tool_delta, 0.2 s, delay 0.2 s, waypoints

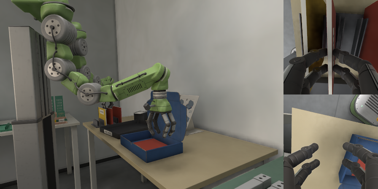R 75 226 796, 1 100 0, -68 0 73, 46, tips 18 -31 147, 18 31 147, -18 31 147, -18 -31 147. L -325 242 1698, -10 99 -7, 83 12 54, 6, tips 18 10 147, 18 -12 147, -18 -10 148, -18 12 147. Base. Camera 388, 0 7 100, 100 4 0

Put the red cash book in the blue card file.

R500499500500500500501t500500500i500500500m500500500r500500500 L500498484499500500494t500477487i500532481m500535479r500467480 B500501500
